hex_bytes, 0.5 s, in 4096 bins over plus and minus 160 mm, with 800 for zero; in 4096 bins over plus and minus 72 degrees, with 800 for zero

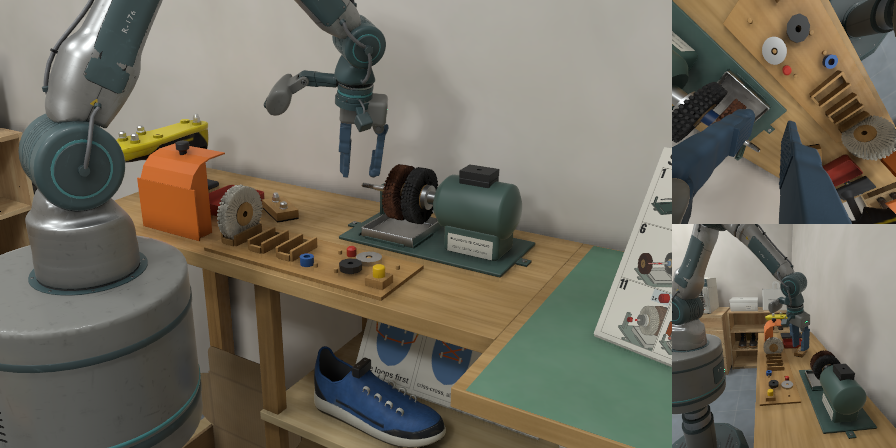R 14 413 1329, -8 97 21, -99 -10 7, 37. Base. Camera 569, -1 37 93, 100 3 0

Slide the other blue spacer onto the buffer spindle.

B07A8D8EF66B6CB4C195A800800800
